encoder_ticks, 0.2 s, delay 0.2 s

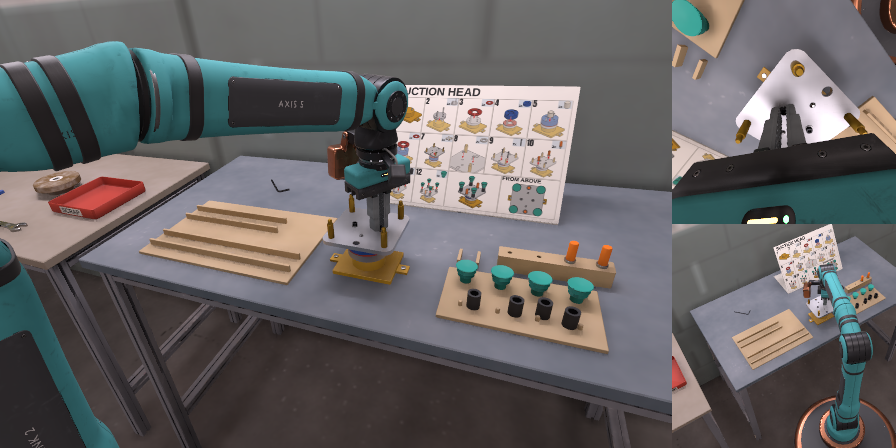R joints 11 -2 105 0 76 -77, 624 -111 925, 0 0 -100, -91 42 0, 9. Camera 60 -453 1315, 68 53 -51, 58 -81 -8
2177,2029,3246,2051,2915,1177,9

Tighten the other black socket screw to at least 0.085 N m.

2176,2027,3247,2047,2914,1848,0
